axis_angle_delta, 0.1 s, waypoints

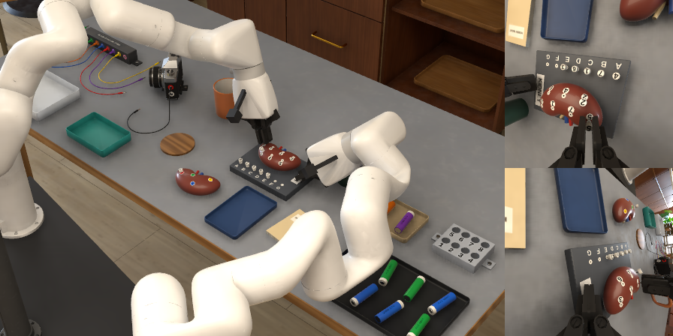R 623 -88 43, -37 63 -68, 4 75 66, 0. L 624 70 74, -4 -35 -93, -32 89 -32, 8. Camera -399 -1216 1332, 47 61 -64, 78 -63 -3

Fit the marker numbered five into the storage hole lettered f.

right position: -0.1 -0.1 -1.5; rotation: -0.90 0.43 -0.07 1.3; gripper: 0.0
left position: 0.1 0.1 0.3; gripper: 0.0
